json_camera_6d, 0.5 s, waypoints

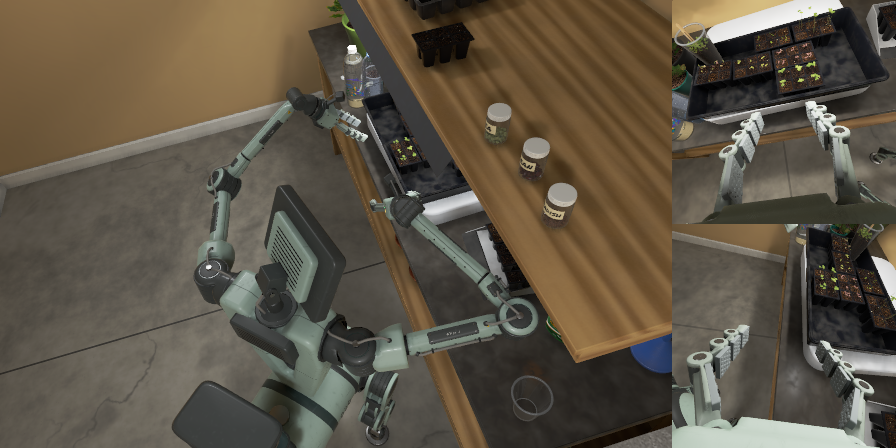R 163 -71 1469, -6 -18 98, 97 -23 2, 98. L 71 -304 1625, 76 25 61, 26 74 -62, 66. Camera 1301, -12 -62 -77
{"right": {"position": [0.163, -0.071, 1.469], "rotation": [-0.217, -0.957, -0.192, 0.974, -0.225, 0.020], "gripper": 0.098}, "left": {"position": [0.071, -0.304, 1.625], "rotation": [0.601, -0.626, -0.497, 0.256, 0.740, -0.622], "gripper": 0.066}}

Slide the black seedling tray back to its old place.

{"right": {"position": [0.161, -0.070, 1.468], "rotation": [-0.214, -0.959, -0.185, 0.975, -0.221, 0.020], "gripper": 0.116}, "left": {"position": [0.059, -0.298, 1.612], "rotation": [0.603, -0.630, -0.489, 0.254, 0.733, -0.631], "gripper": 0.116}}
